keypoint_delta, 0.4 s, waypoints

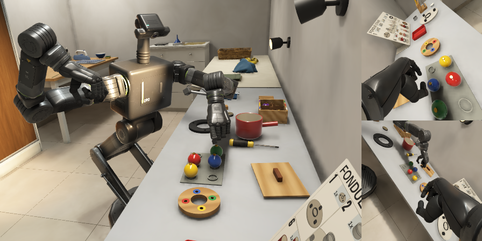R -275 232 776, 0 100 0, 98 0 20, 1, tips 18 34 107, 19 59 108, 7 43 74, -10 40 66, -22 39 60. L 96 426 889, 0 100 0, 0 0 100, 9, tips 17 -30 107, 18 -65 108, 6 -43 74, -10 -40 66, -22 -39 60. Base. Camera 1316, -2 35 93, 100 5 0

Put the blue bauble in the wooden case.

R498501498496500500505500502t500500500i500499500m499500499r500500500l500500500 L504560502500500495500500504t500500500i499500500m500500500r500500500l500500500 B500500499
